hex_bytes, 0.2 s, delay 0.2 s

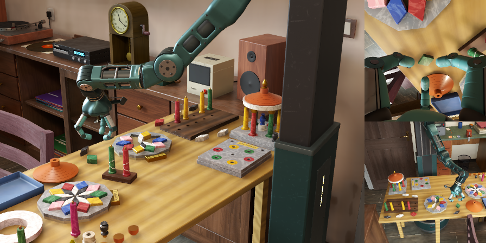R -279 692 1602, 0 100 0, -12 0 -99, 47, tips 0 -32 136, 27 16 136, -28 16 136. Base. Camera 1615, 0 37 93, 100 0 0

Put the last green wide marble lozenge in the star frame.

7BB8317E97FE802785AEB800800800800800800800800800800800800
